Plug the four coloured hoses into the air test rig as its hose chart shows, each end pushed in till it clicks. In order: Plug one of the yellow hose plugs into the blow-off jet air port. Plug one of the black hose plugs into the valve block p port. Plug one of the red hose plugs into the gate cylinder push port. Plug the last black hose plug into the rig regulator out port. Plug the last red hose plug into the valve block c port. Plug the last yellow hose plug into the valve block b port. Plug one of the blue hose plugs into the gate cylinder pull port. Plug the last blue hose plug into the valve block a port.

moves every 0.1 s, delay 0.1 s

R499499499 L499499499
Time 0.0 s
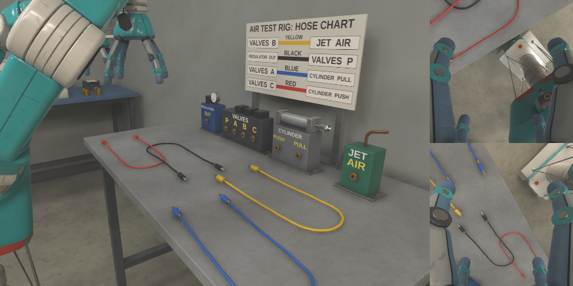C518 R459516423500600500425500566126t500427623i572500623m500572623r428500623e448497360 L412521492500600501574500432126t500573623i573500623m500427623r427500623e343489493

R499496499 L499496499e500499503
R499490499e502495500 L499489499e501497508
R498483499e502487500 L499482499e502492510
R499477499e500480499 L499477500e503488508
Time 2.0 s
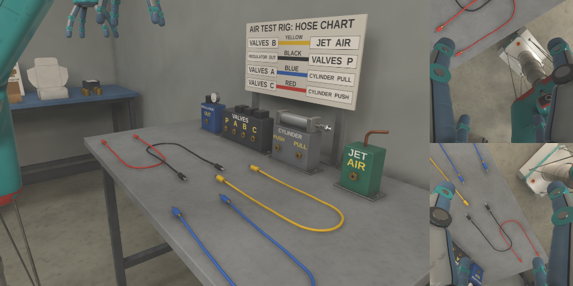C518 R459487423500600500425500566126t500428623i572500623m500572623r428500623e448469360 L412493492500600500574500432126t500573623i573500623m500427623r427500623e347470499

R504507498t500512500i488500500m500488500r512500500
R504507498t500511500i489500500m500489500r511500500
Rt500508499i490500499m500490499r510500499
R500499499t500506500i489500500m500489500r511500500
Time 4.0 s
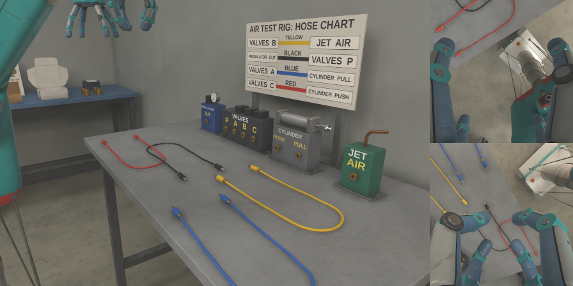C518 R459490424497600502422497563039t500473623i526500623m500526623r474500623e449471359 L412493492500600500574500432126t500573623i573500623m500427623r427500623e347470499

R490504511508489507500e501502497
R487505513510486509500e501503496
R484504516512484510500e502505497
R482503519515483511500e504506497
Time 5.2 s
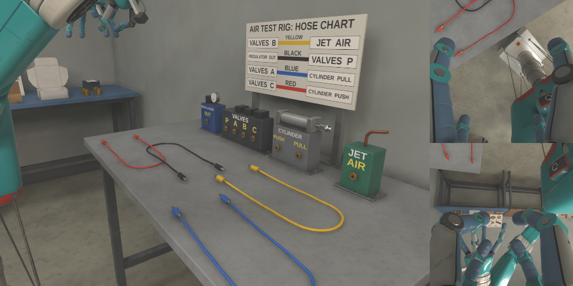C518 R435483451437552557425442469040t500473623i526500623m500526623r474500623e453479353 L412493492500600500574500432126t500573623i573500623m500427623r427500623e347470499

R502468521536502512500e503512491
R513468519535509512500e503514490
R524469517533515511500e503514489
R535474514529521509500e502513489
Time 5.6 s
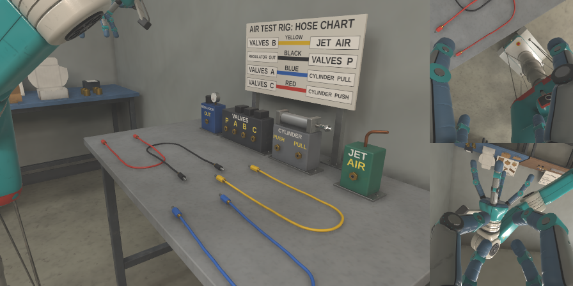C518 R441469460440505580429451450040t500473623i526500623m500526623r474500623e455485350 L412492492500600500574500432126t500573623i573500623m500427623r427500623e347470499

R544482512524526508500e501513489
R553493509517530508500e501513490
R558504506510532509500e500512490
R558515502502531510500e500510491
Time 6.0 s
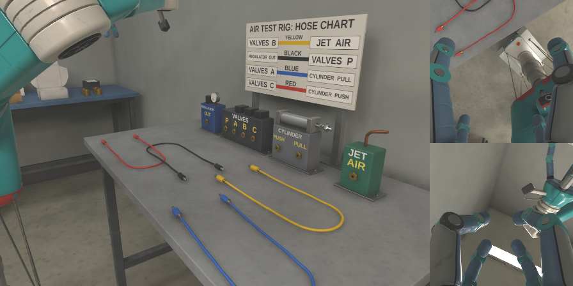C518 R464465465479477595417453471040t500473623i526500623m500526623r474500623e455490345 L412493492500600500574500432126t500573623i573500623m500427623r427500623e347470499

R554525499495528511500e499508492
R549535496490525513500e499507493
R542544493485521514500
R534553490481518514500
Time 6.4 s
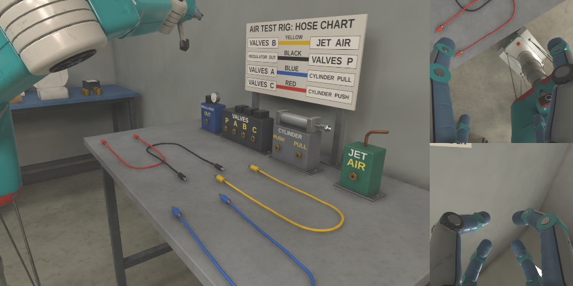C518 R486481464518492598423437509040t500473623i526500623m500526623r474500623e455493342 L412493492500600500574500432126t500573623i573500623m500427623r427500623e347470499

R525558487477514513500
R517563484472510511500
R511562480469505508500
R509556475468502504500
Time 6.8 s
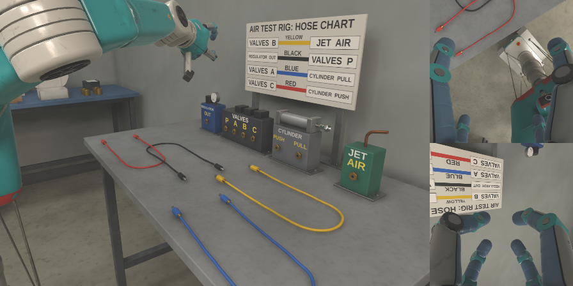C518 R495509457532533589437438546040t500473623i526500623m500526623r474500623e454495340 L412493492500600500574500432126t500573623i573500623m500427623r427500623e347470499

R507545472468499500500
R505537471469496498500
R503531470471493499500
R500526470474491500500
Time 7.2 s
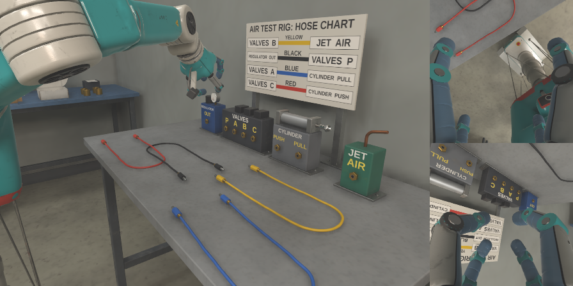C518 R497527444528569567433464565040t500473623i526500623m500526623r474500623e454495341 L412493492500600500574500432126t500573623i573500623m500427623r427500623e347470499

R497522470476490501500
R494518470477489502500
R492514471479489504500
R491511473482489505500
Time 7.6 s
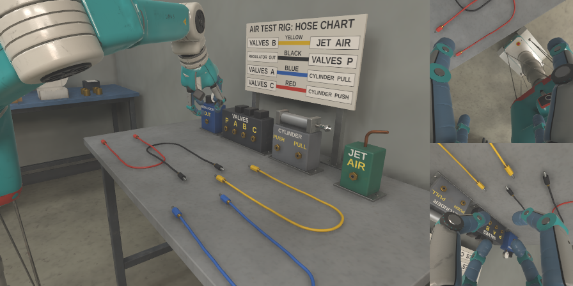C518 R495536430516588544423483562040t500473623i526500623m500526623r474500623e455495341 L412493492500600500574500432126t500573623i573500623m500427623r427500623e347470499

R491508475485488505500
R491506478487489505500
R491504480488490505500
R492502483490491504500
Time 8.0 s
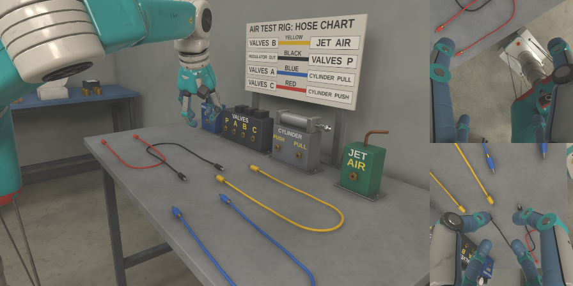C518 R491540420503596527415488551040t500473623i526500623m500526623r474500623e455494342 L412493492500600500574500432126t500573623i573500623m500427623r427500623e347470499

R493501485492492504500
R494500488494494504500
R495499491496495503500
R496499494498497502500
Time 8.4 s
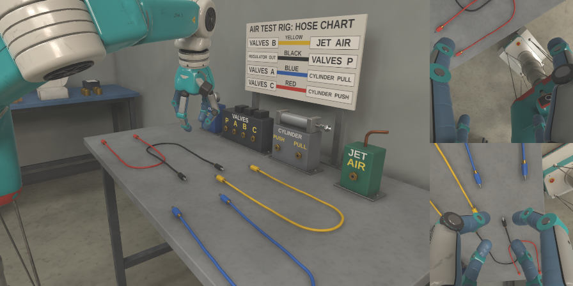C518 R488540415495598518411488543040t500473623i526500623m500526623r474500623e455494342 L412493492500600500574500432126t500573623i573500623m500427623r427500623e347470499

R498499497499499501500
hold
hold
R493498500
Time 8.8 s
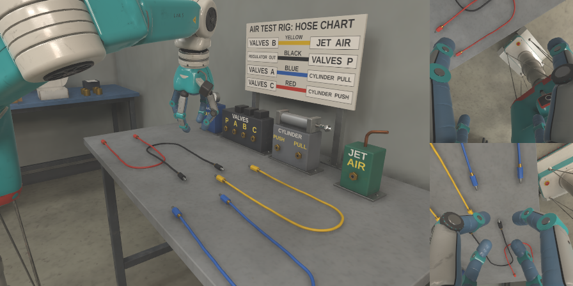C518 R488540414494598517410487543040t500473623i526500623m500526623r474500623e455494342 L412493492500600500574500432126t500573623i573500623m500427623r427500623e347470499

R488498500
R490498499
hold
hold
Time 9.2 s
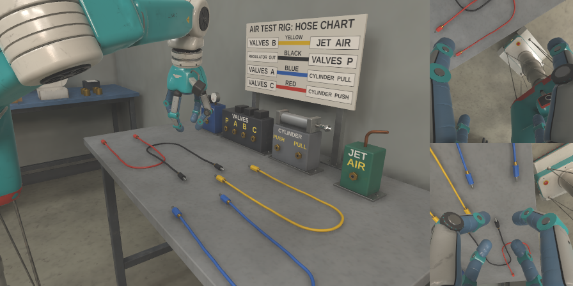C518 R484540414494598517410488543040t500473623i526500623m500526623r474500623e454495340 L412492492500600500574500432126t500573623i573500623m500427623r427500623e347470499

hold
B502500496
B508500486
B517499470
R501500499 B525499455
